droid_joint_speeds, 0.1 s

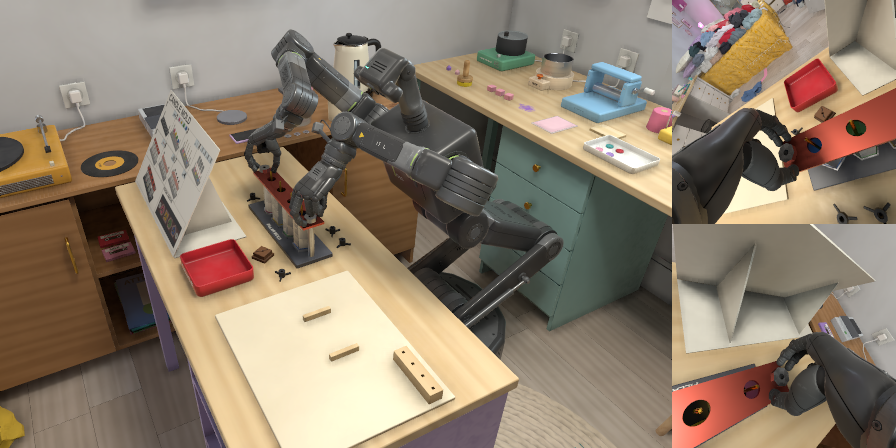R joints 159 26 -110 108 -82 100 -64, 522 -149 128, -1 0 -100, 69 -72 0, 36, tips 15 21 124, 24 71 125, 6 72 125, -10 40 61, -22 40 54. L joints 151 41 -98 117 88 -87 83, 521 124 130, 0 0 -100, -99 -15 0, 36, tips 15 -21 124, 24 -72 125, 6 -73 125, -10 -40 61, -22 -40 56. Torso joints 69. Base. Camera 1009 1128 878, -40 -72 -57, -88 48 0

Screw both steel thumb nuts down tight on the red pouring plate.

[-0.32, 0.71, 0.53, 0.39, -0.47, -0.56, -1.68, 0.62, 0.000, 0.000, 0.000, 0.000, 0.000, 0.000, 0.000, 0.000, 0.000, 0.000, -0.007, 0.015, 0.000, 0.000, 0.000, 0.14, -0.61, -0.23, -0.46, 0.38, -0.79, 1.56, 0.62, 0.000, 0.000, 0.000, 0.000, 0.000, 0.000, 0.000, 0.000, 0.000, 0.000, -0.003, 0.015, 0.000, 0.000, 0.000, -0.008, 0.000, 0.000, 0.00]
